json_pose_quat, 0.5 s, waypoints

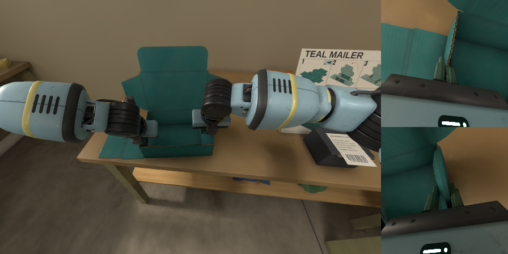R 568 -60 42, 35 2 -94, 4 -100 0, 24. L 559 161 25, 50 2 -87, 4 -100 0, 3. Base. Head 0 48. Camera 224 0 438, 67 0 -74, 0 -100 0
{"right": {"position": [0.568, -0.060, 0.042], "rotation": [0.006, -0.984, -0.020, -0.177], "gripper": 0.024}, "left": {"position": [0.559, 0.161, 0.025], "rotation": [0.005, -0.966, -0.017, -0.258], "gripper": 0.003}, "base": [0.000, 0.000, 0.000], "head": [0.001, 0.836]}

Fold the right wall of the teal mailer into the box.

{"right": {"position": [0.569, -0.066, 0.041], "rotation": [0.006, -0.985, -0.021, -0.173], "gripper": 0.017}, "left": {"position": [0.560, 0.161, 0.019], "rotation": [0.005, -0.967, -0.015, -0.255]}}
